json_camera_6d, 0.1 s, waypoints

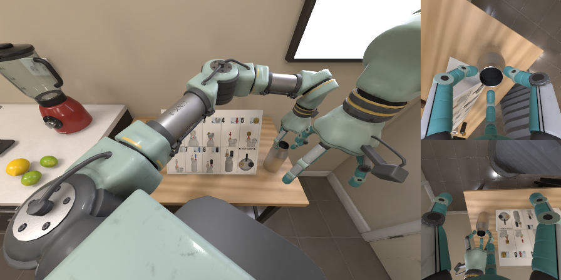R 241 57 330, 0 68 73, -84 -40 37, 142, tips 0 -82 147, 71 41 147, -71 41 147. L 300 11 570, 0 68 74, 84 40 -37, 56, tips 0 34 146, 31 -18 146, -32 -19 147. Base. Head 33 47. Camera 1424, 0 -68 -73
{"right": {"position": [0.241, 0.057, 0.330], "rotation": [-0.540, 0.617, -0.572, -0.841, -0.395, 0.369], "gripper": 0.142, "thumb": [0.000, -0.082, 0.147], "index": [0.071, 0.041, 0.147], "middle": [-0.071, 0.041, 0.147]}, "left": {"position": [0.300, 0.011, 0.570], "rotation": [0.541, -0.619, 0.569, 0.841, 0.396, -0.368], "gripper": 0.056, "thumb": [0.000, 0.034, 0.146], "index": [0.031, -0.018, 0.146], "middle": [-0.032, -0.019, 0.147]}, "base": [0.000, 0.000, 0.000], "head": [0.571, 0.820]}

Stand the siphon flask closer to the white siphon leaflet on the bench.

{"right": {"position": [0.241, 0.056, 0.330], "rotation": [-0.540, 0.618, -0.571, -0.841, -0.395, 0.369], "gripper": 0.142, "thumb": [0.000, -0.082, 0.147], "index": [0.071, 0.041, 0.147], "middle": [-0.071, 0.041, 0.147]}, "left": {"position": [0.290, -0.023, 0.534], "rotation": [0.540, -0.618, 0.571, 0.841, 0.394, -0.369], "gripper": 0.063, "thumb": [0.000, 0.041, 0.146], "index": [0.034, -0.020, 0.146], "middle": [-0.035, -0.021, 0.147]}, "base": [0.000, 0.000, 0.000], "head": [0.556, 0.826]}
